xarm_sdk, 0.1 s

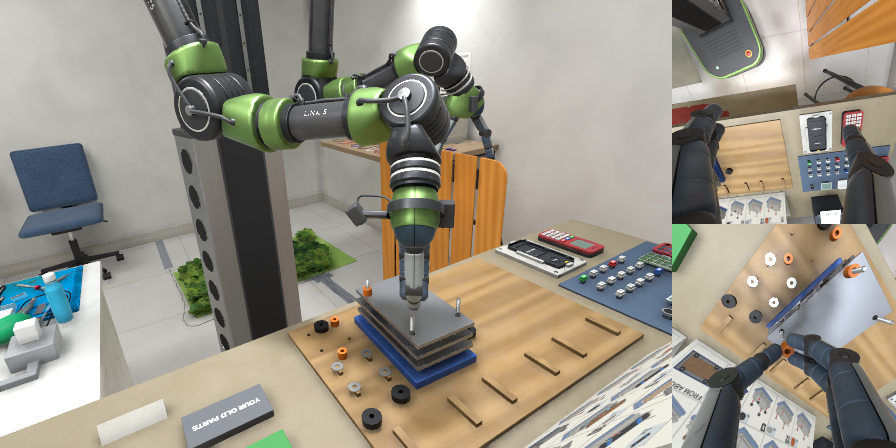R 575 -111 142, -3 3 -100, -61 79 4, 4, tips 0 -10 145, 12 11 147, -12 11 147. L 371 320 221, 0 0 -100, 44 90 0, 126, tips 0 75 145, 12 -74 147, -12 -74 147. Base. Camera 857 -473 429, -71 60 -37, 66 75 -7
right.set_servo_cartesian([575.4, -111.1, 141.6, 177.6, -0.2, -142.2])
right.set_gripper_position(27)
right.move_thumb(0.0, -10.2, 145.4)
right.move_index(11.5, 11.0, 146.6)
right.move_middle(-11.5, 10.9, 146.8)
left.set_servo_cartesian([371.4, 320.5, 221.4, 179.8, -0.2, 153.7])
left.set_gripper_position(850)
left.move_thumb(0.0, 75.2, 145.4)
left.move_index(11.5, -74.1, 146.5)
left.move_middle(-11.5, -74.1, 146.5)
base.move(0.0, 0.0, 0.0)

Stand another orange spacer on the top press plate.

right.set_servo_cartesian([581.2, -110.2, 136.7, 177.7, -0.1, -143.4])
right.set_gripper_position(0)
right.move_thumb(0.0, -5.5, 143.7)
right.move_index(11.5, 6.9, 145.2)
right.move_middle(-11.5, 6.9, 145.5)
left.set_servo_cartesian([371.2, 320.4, 221.4, 179.8, -0.2, 153.7])
base.move(0.0, -0.1, 0.0)
